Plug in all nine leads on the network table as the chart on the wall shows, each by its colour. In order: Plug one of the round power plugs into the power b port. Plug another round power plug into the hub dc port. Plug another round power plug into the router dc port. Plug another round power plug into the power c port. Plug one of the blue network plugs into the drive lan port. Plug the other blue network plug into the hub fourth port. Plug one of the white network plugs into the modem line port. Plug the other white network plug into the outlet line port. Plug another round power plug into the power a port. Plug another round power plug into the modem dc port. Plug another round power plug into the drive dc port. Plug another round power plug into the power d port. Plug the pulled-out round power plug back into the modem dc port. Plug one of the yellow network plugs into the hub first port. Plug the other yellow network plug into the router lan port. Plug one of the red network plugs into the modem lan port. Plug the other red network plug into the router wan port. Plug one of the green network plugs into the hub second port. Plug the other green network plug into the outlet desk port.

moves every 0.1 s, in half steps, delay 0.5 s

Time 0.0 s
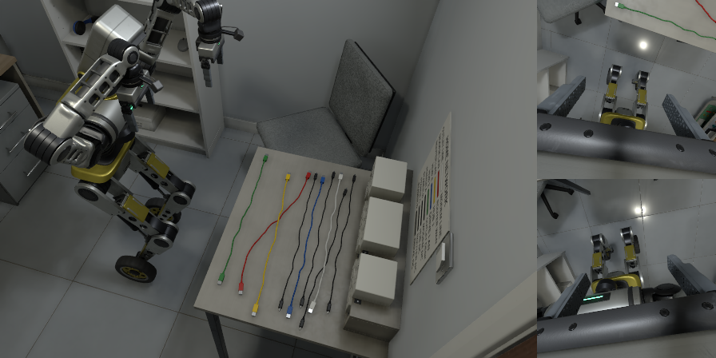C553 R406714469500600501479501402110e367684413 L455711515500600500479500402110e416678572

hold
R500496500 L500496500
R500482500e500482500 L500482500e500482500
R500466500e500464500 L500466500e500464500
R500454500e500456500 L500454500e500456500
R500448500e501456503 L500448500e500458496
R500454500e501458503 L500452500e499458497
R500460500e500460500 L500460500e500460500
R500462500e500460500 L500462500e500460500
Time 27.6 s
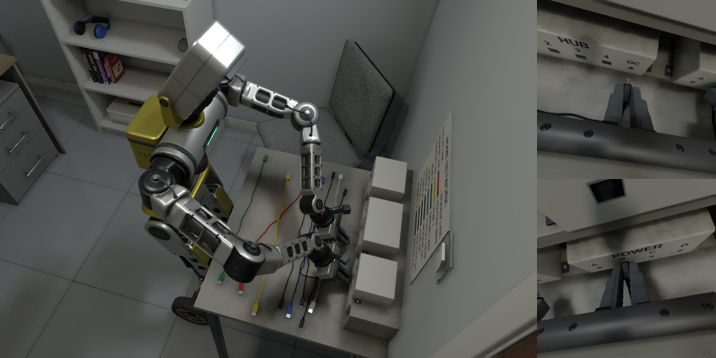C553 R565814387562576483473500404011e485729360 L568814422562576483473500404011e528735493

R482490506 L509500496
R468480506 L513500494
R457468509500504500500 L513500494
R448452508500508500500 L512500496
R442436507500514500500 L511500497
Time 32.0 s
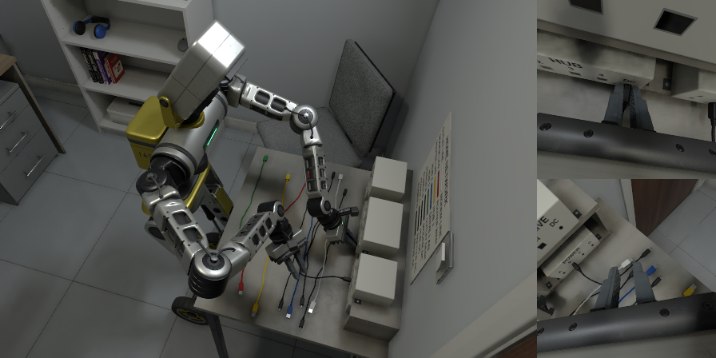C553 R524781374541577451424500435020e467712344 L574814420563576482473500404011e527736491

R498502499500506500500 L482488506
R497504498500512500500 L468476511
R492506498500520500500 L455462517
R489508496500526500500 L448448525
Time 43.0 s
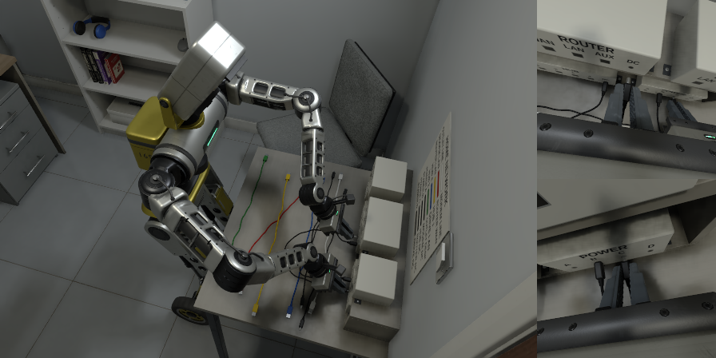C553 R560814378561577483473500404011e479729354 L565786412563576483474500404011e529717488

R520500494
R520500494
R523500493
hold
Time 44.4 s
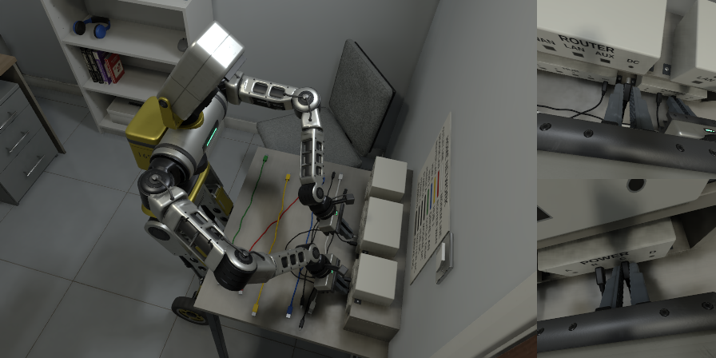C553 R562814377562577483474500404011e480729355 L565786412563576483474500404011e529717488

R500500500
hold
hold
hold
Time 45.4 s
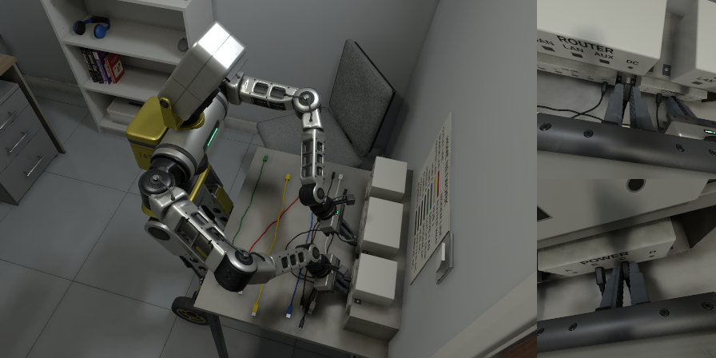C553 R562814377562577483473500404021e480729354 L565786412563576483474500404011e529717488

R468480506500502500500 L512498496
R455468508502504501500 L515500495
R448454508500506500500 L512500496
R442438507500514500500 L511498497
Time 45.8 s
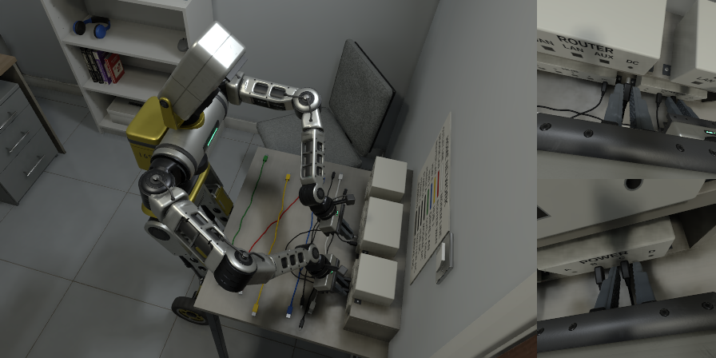C553 R561814377562577483473500404020e480729354 L566786412563576483474500404011e529717488

R438426502500520500500 L508498498
R436424494500524500500 L508500498499500497500
R436430487500528500500 L509500496
R438442475499534502500e473470483 L512500496
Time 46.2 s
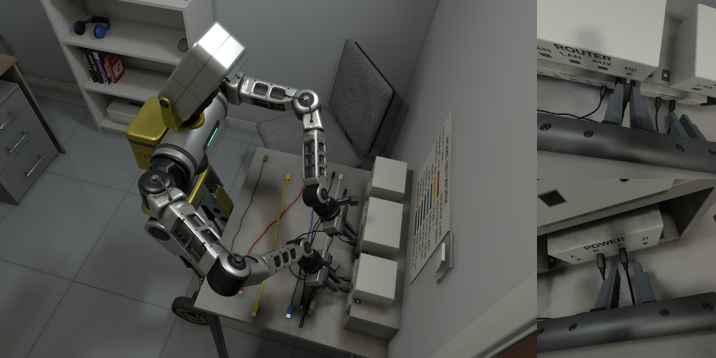C553 R552807379561577481471500404020e474724349 L568786411562576483474500404011e528717487

R442456465499536502500e473474483 L516498496
R448468459500536500500e473486486 L518498494498502496500
R453478458500534500500e475490487 L518498494
R461484465501528503500 L520498494499500495500
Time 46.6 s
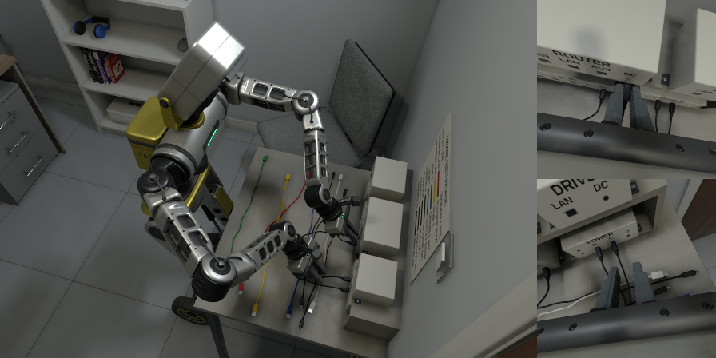C553 R538791378558576471455501411020e467717343 L570786410563576483474500404011e528718487

R468488471499522502500 L521498492
R477492479500518500500 L521498492
R489496487500512500500 L523498493
R498500492
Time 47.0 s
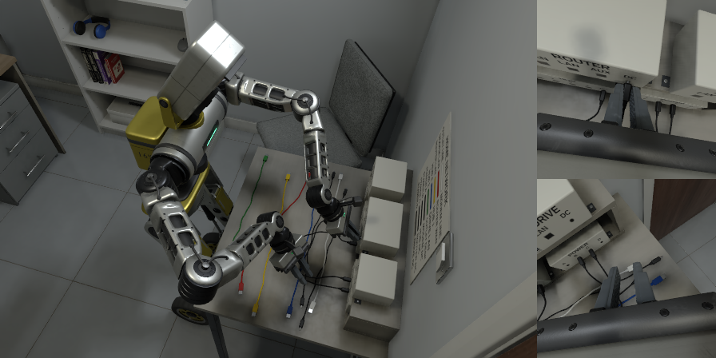C553 R526783370548576457433501426020e461713340 L571786410563576483473500404011e528718486

L523498493
hold
hold
hold
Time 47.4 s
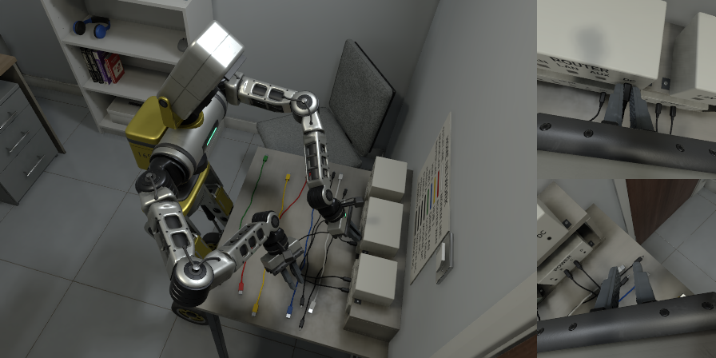C553 R520780366542576451424500435020e458712338 L571786410563576484474501403011e528718485

hold
R505506499
R507506497
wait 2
R504504498 L518498494498502496500
L509498496
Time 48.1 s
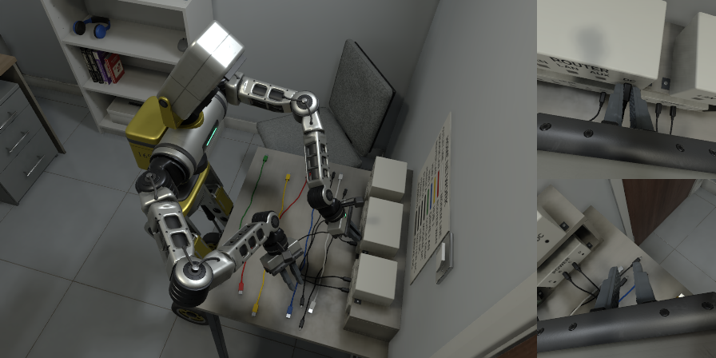C553 R521780366542576451423500436020e458712338 L571786410563576484474501403011e528718485

L502498497497500498500
L496498500498500499500
hold
hold
hold
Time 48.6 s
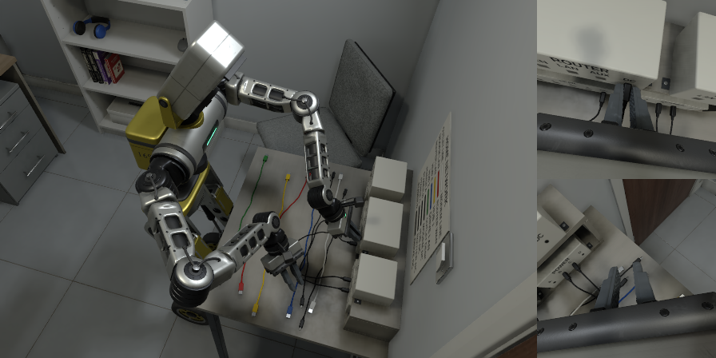C553 R521781365541577451423500436020e458713338 L571786410563576483473501404011e528718486

L500498500
hold
hold
hold
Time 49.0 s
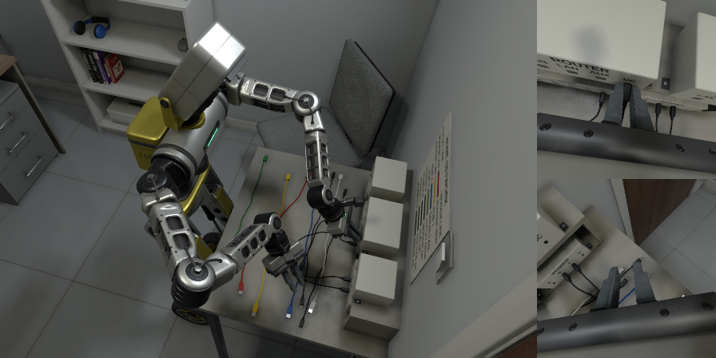C553 R521781365541577451423500436020e458713338 L571786410563576483473500404011e528718486

L497500501500500500510
L497500501500500500509
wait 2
R500500500500502500504 L496498502
R500502500500506500500 L482492506
R500504500500512500500 L466484510
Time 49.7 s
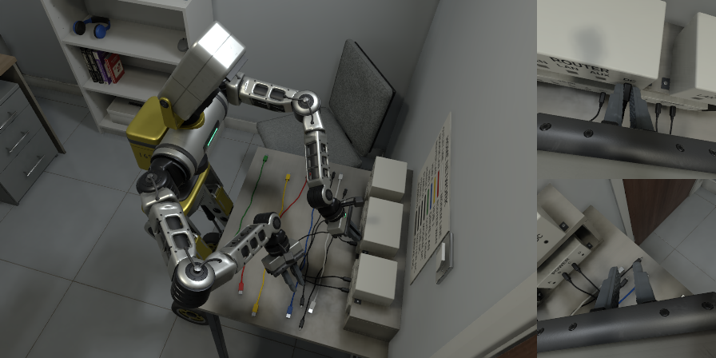C553 R521781365541577451423500436020e458713339 L571786410563576483473500404020e528718486

R500506500500518500500 L450478521500502500500
R497506501500524500500 L439474536500504500500
R497508501500530500500 L431472552500506500500
R497510501500534500500 L437478565500502500507
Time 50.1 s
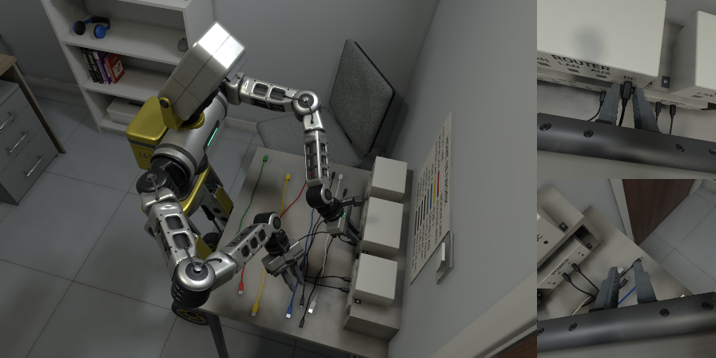C553 R521781365540577450422500437024e459713339 L569785411563576483473500404020e528717487

R497512501500534500500 L459490571502486501500
R497512501500534500500 L482500573501472503500
R496512500500536500500 L496506568499464502500
R496512500500536500500 L505510561500462500500
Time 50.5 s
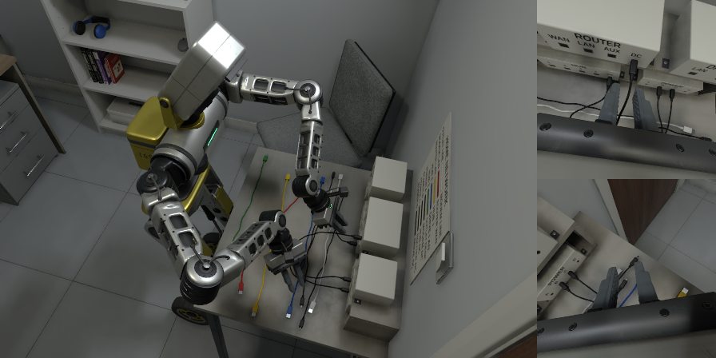C553 R521783365531577444412500452024e464714342 L556780418563575480470500405020e530710495

R497514501500534500500 L505512557502464501500
R496522502500534500500 L505512557502464501500
R496534502500534500500 L504510559500462500500
R497548501500530500500 L504510559500462500500
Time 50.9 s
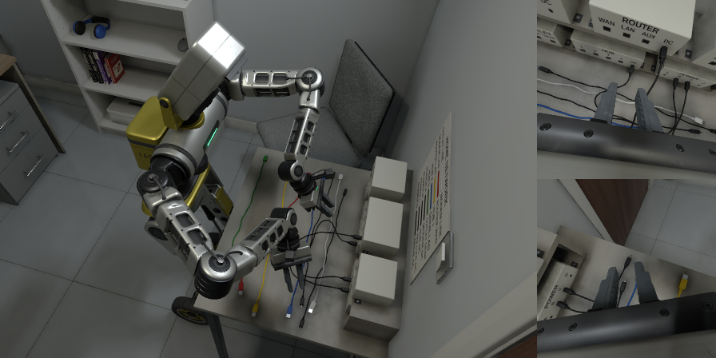C553 R520785365515577438403500477024e471717346 L551779433565576491487499401027e531708503

R497562501500526500500 L503510558502464501500
R496568502500522500500 L503510558502464501500
R499568502500516500500 L503510558500464500500
R499560502500512500500 L504510556500464500500
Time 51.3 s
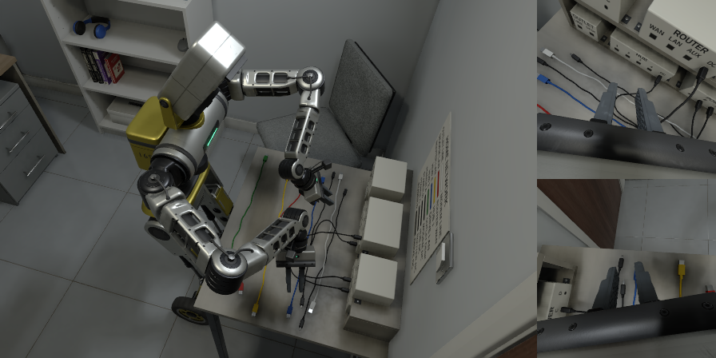C553 R519790366497577436400500504024e476722350 L552781446564576509515499401027e532710505

R499546502500508500500 L503510558500464500500
R500528500501504498500 L503510558500464500500
R500512500 L501510557500464500500
L502510555500464500500
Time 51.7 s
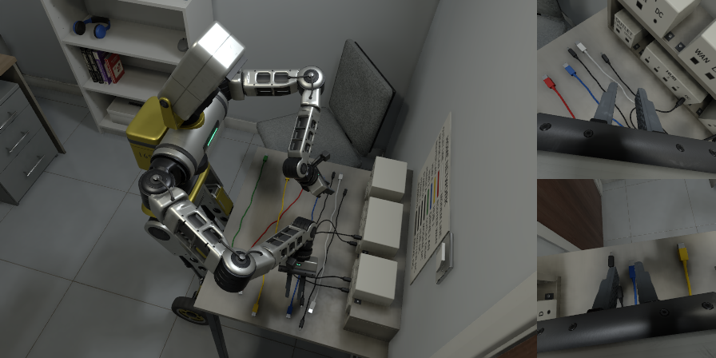C553 R519805366486577437402500521024e480731355 L553783459559576527542500409027e532712509

L500514554500462500500
L501524552500464500500
L500536547500468500500
L500546542500468500500
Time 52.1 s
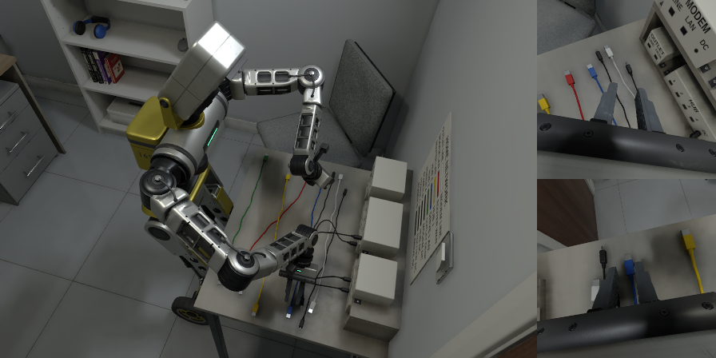C553 R519811366484577438403500525024e481735357 L553785472550576542565499424027e533715515

L497556536500470500500
L498562531500474500500
L499564525500478500500
L500560519500482500500
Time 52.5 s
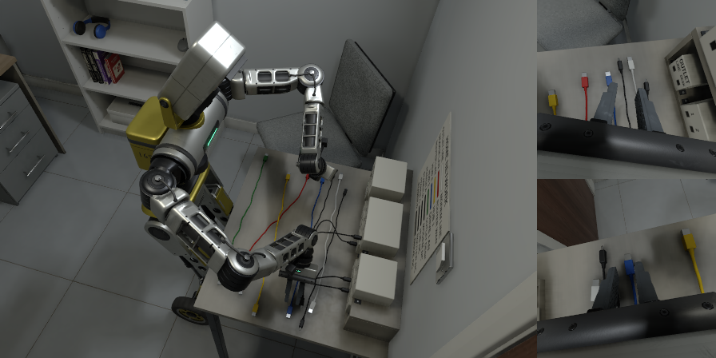C553 R519811366484577438403500525024e481735357 L553791483537576553583499444027e532719519

L499544513500486500500
L498528508499492502500
hold
L500502500500500500500
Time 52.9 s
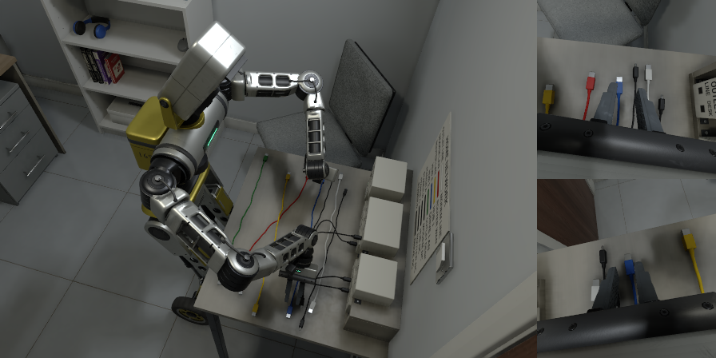C553 R519811366484577438403500525024e481735357 L553804490525576560593499463027e532727520

hold
hold
L500500500
hold
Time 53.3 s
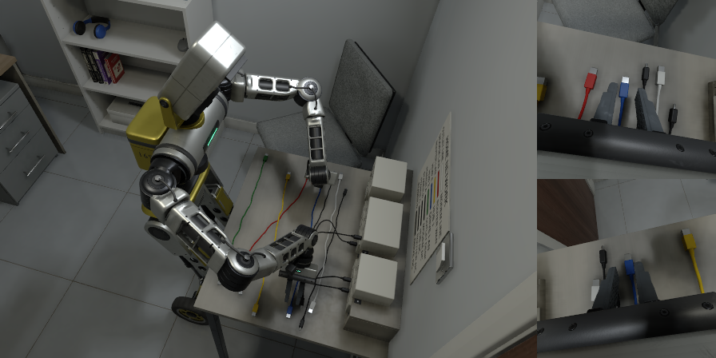C553 R519811366484577438403500525024e481735357 L553811492520577561595500469027e531732519

R497498501
hold
R497498501
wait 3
R500508496500502500500 L501510503500498500500
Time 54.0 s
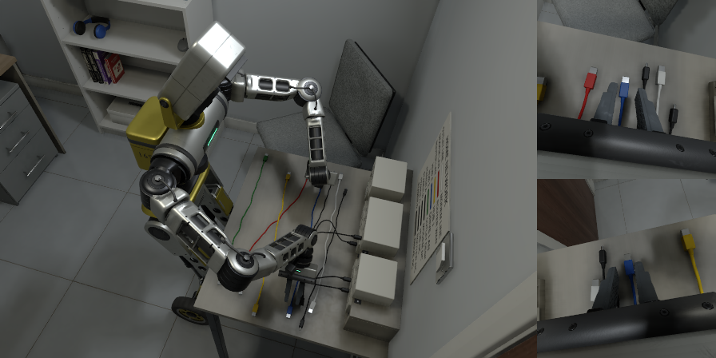C553 R518811366484577438403500525024e481734357 L553811492520576561595500469027e531732519

R500520493 L503520507500496500500
R497530489500504500500 L503530511500494500500
R498534487500506500500 L504534512500494500500
R498530492 L504532509500496500500
R499524495 L502526504
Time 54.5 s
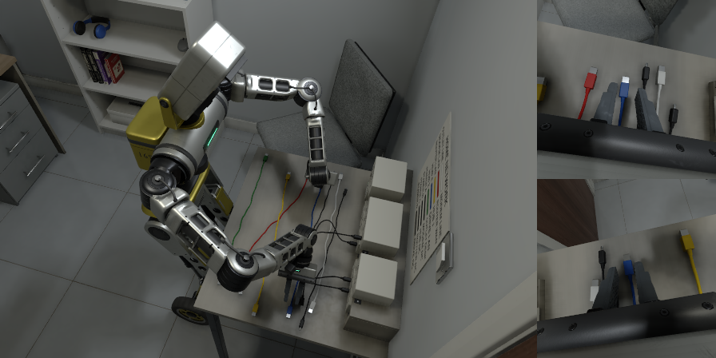C553 R518811366484577438403500525024e481735357 L553811492520577561595500469027e531732519

R499520497 L501520503500498500500
R500516500 L500516500
R500510500
L500504500
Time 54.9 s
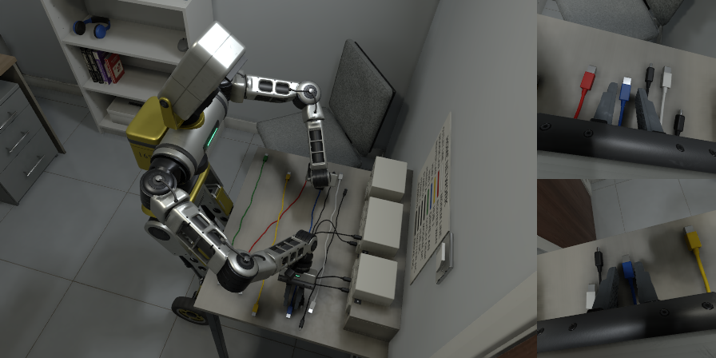C553 R518818364482577438404500528024e480738358 L553818494517576562596500473027e531736519

hold
R500500500500500500476 L500504500497500501473
hold
hold
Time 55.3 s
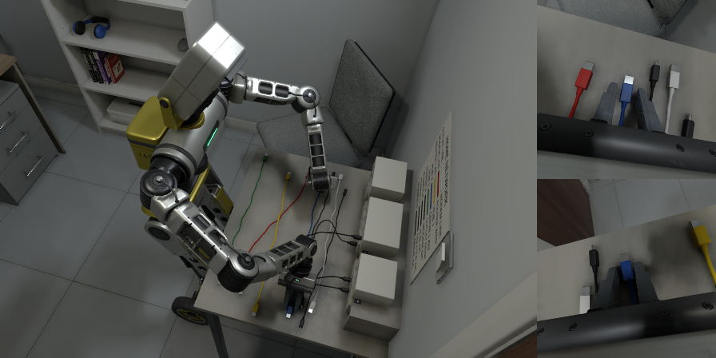C553 R517822363482577438404500528024e481740359 L554821495516576563597500475026e530738518

hold
hold
hold
R497486505499498502500 L497490498500504500500
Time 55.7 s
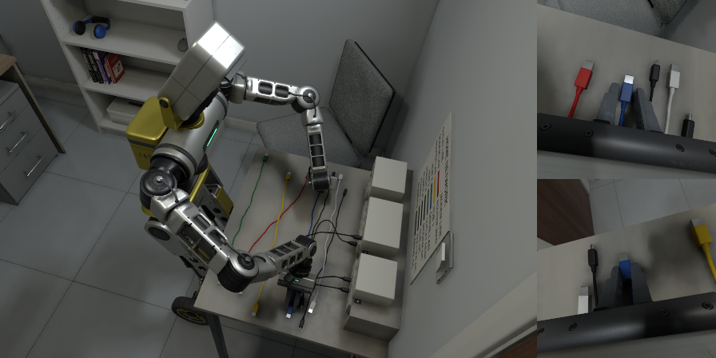C553 R517822363482577438404500528014e481740359 L554821495516577562597500475014e530738518

R494470510499492502500 L491476495500508500500
R491450515500486500500 L484454492500512500500
R488436521500482500500 L477438488500518500500
R489430526500474500500 L476432478500524500500
R492434528500468500500 L477436472500530500500
R499450525500464500500 L481454465502534501500
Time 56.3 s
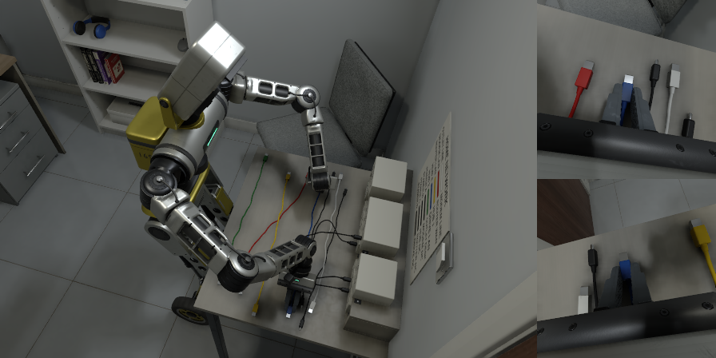C553 R517820364482576438404500527014e480738358 L553820494518577562596500473014e531736519

R504468521500464500500 L487474460502536501500
R506478520499464502500 L489484456500536500500
R508478521499464502500 L489488456500534500500
R508478521500464500500 L489488456500534500500
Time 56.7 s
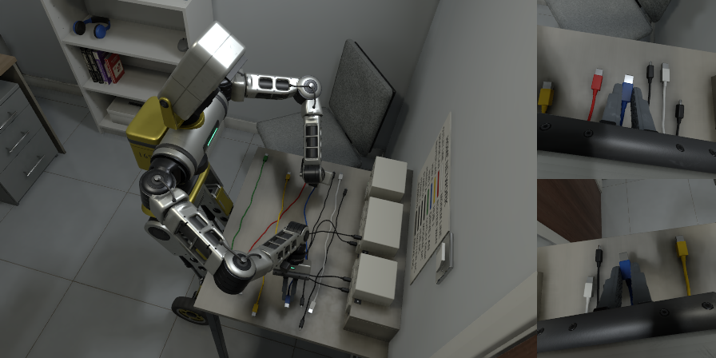C553 R515806369494577436400500510014e478730353 L548807491527577558591499458014e532728522

R506480520502464501500 L492488455500536500500
R506480520502464501500e492474490 L489488456500536500500
R508480521500462500500e493474491 L487490455500536500500
R507478523500462500500e491474492 L490488454500536500500
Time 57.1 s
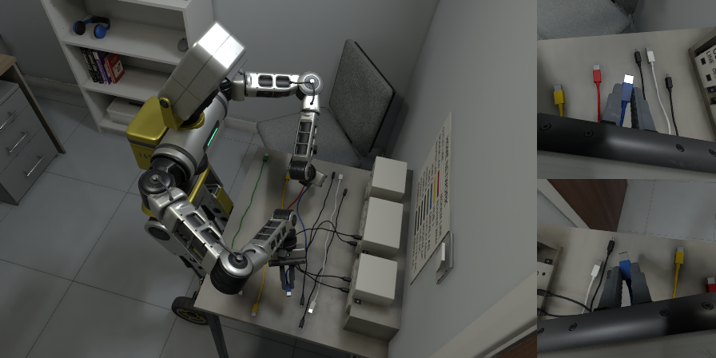C553 R516799374511576436402500482014e478725352 L545801482542577549576500435014e532724517

R507478523500464500500e489480491 L490488454500534500500
R507478523500464500500e486484489 L487488455500534500500
R507480523500464500500e486478489 L487488455498536499500
R513480522500464500500 L490490454499536502500
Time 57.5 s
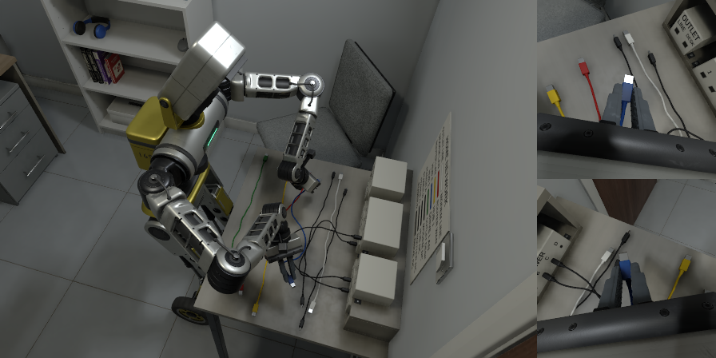C553 R517794378528577443411500455014e476720350 L543798472554576536556500417014e533722512

R520482521500464500500 L496494453500536500500
R539486517502462501500 L510504448500536500500
R560490513502462501500 L526516446500534500500
R582494507500464500500 L546532443499534502500
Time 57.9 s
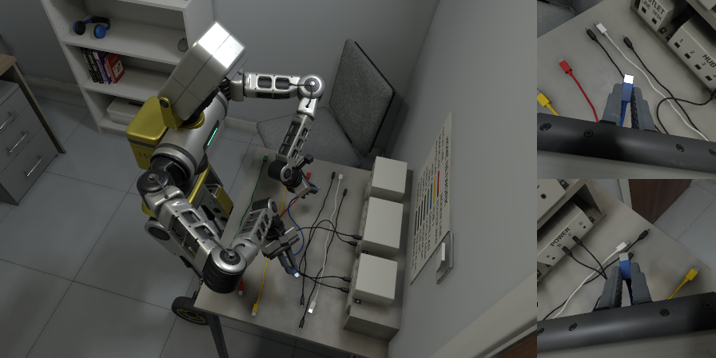C553 R519789384543577453427500432014e473715348 L540796462561576520531500405014e533719508

R595498501500466500500 L558544442499534502500
R590500498501474498500 L566546444498530499500
R578502495501482498500 L565544450498524499500e497522482
R566504495500488500500 L557540460500518500500e496520479
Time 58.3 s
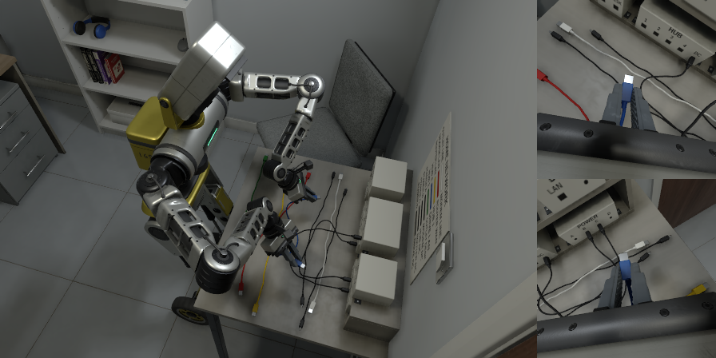C553 R525785388555577467449500414014e470711346 L541795451564576503504500400014e532717505

R556506492 L551532470500512500500e496518479
R545506492 L547528477
R532502494 L545522480
R516500496 L536520487
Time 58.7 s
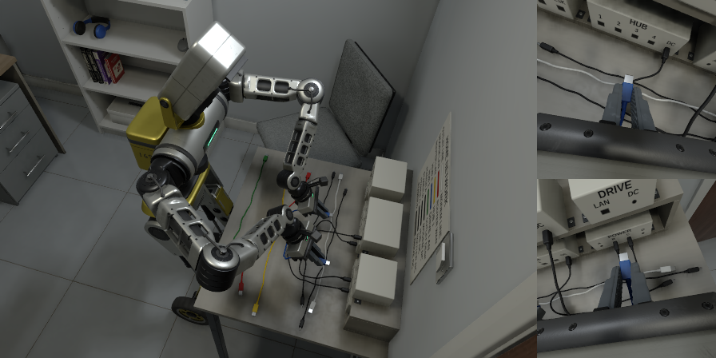C553 R545785388561577480469500405014e473710348 L554805439563576488481500402014e532721502

L527514490
hold
L503502499
hold
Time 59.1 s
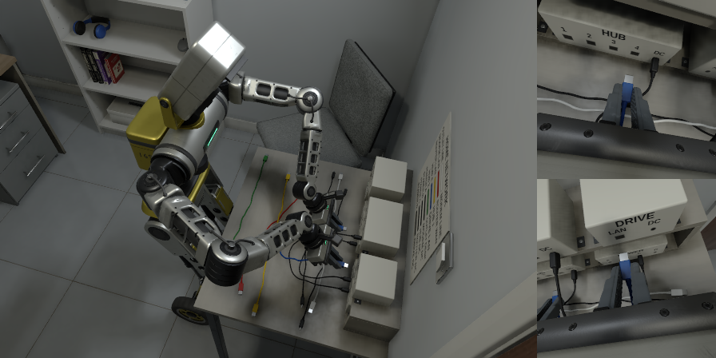C553 R556786386561577482473500404014e477711351 L565811432562576483474500403014e531726498

hold
L507498497500502500500
L512498496
L515498495
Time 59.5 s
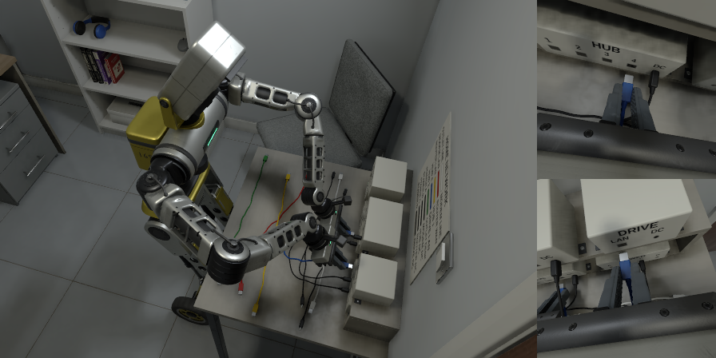C553 R557786386561577482473500404014e477711351 L570814430562576483474500403014e531728496

L512500496
L511500497
L511500497
L511500497
L512500496
